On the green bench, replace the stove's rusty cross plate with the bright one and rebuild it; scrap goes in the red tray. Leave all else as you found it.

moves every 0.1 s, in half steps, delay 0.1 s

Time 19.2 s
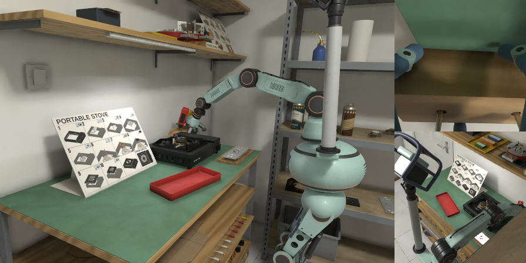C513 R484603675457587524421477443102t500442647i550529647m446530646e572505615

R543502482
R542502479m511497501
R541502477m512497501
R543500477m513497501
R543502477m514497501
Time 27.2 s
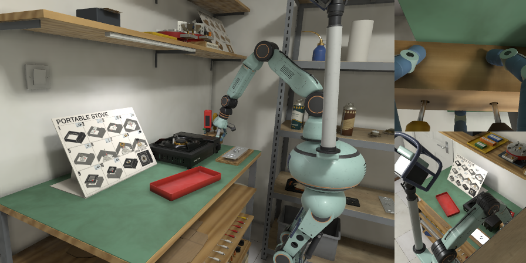C513 R529601650471594517417484447092t500445647i538522647m445532646e587472606

R503500499499498502500t500487501i517511502m496502501
Rt500482500i525515500m491505500
Rt500483499i521513499m491505500
Rt500490499
hold
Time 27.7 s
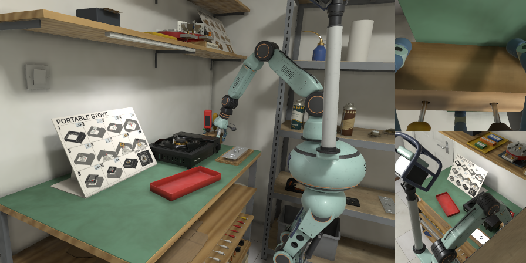C513 R529601650470594516417483447130t500426647i562536648m436537647e587472607

Rt500499500i502501499
Rt500501500m501500500
hold
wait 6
R500498500500502500500
R500490500500508500500
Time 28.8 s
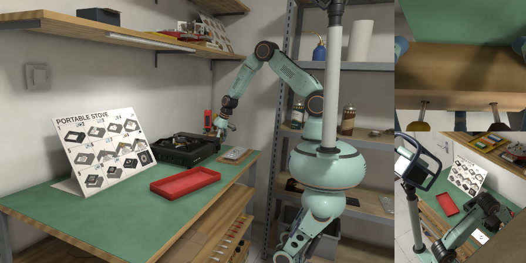C513 R529601650470594516417483447134t500425647i565538646m435538647e587472607

R497482501502512501500
R500472500
R505468498500504500500
R525476486
R542484473
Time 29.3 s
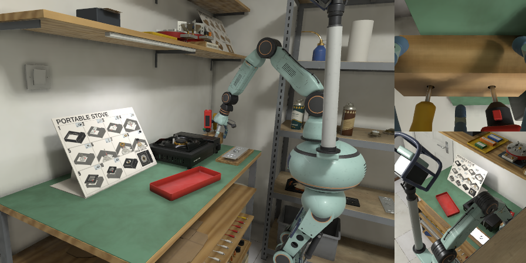C513 R530595650471594519414483452134t500425647i565538646m435538647e589468604

R553486466
R556486465
R558480464
R561472463
R556470465
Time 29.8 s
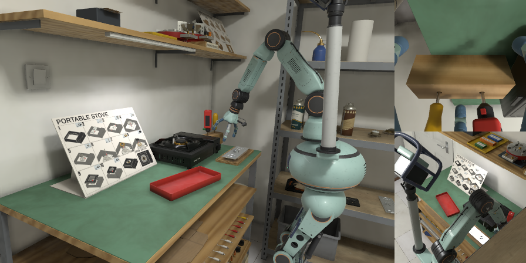C513 R545590640471594519414483452134t500425647i565538646m435538647e597459598

R545476472
R525488486
R510498495
R502502501
hold
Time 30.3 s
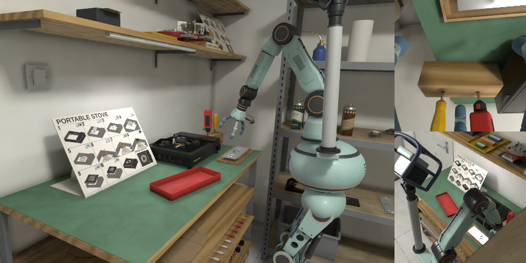C513 R552586635471594519414483452134t500425647i565538646m435538647e605452593

R500500496498500499500t500506500i495497500m504497500
R490492475496506499500t500512500i489493500m510494500
R479484452493514497500m510494500
R470478431491522497500t500507500i490494500m509494500
R462472420489528496500t500504500i491495500m510494500
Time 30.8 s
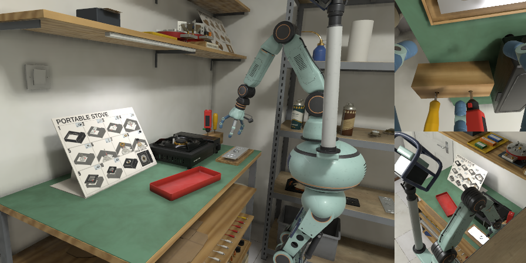C513 R549583628473595517411482459111t500436647i555532646m445532647e605451590

R445470418487532495500t500504500i495497500m504498500
R421472426485534494500t500506500i496498500m504498500
R402478436485534494500t500503500i499499500m501500500
R394486441486534493500t500505500i487493499m512493499
R391492444486536493500t500501500i499499500m502499500
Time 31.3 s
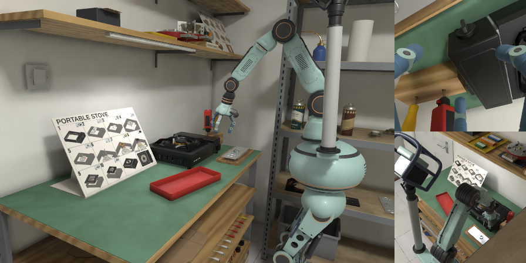C513 R530576608483598512402484490096t500442647i548528646m452528647e599451580

R391494444488536493500t500502500i497499500m503498500
R391494444488536493500t500502499i505503500m496502500
R392496445488536493500t500502500i503502500
R394496446489536494500t500501500
R394494446492534493500
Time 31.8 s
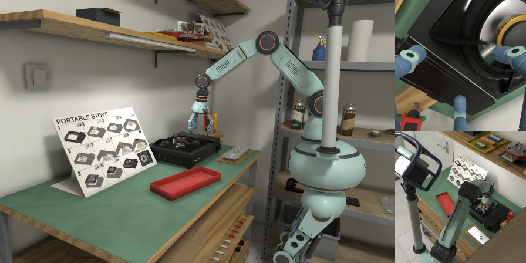C513 R500575592494600505404493526090t500446647i546527646m454526647e579466577

R405494452494530493500
R425496461495524496500
R450498475496516499500
R478498490
R494500498499502502500
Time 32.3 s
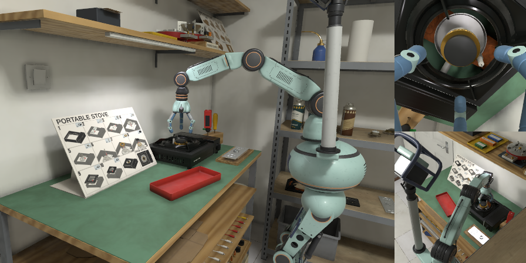C513 R480574582501600500411500546091t500446647i546527646m454527646e563485573

hold
R499500502
hold
hold
R503522497
R505544493500502500500
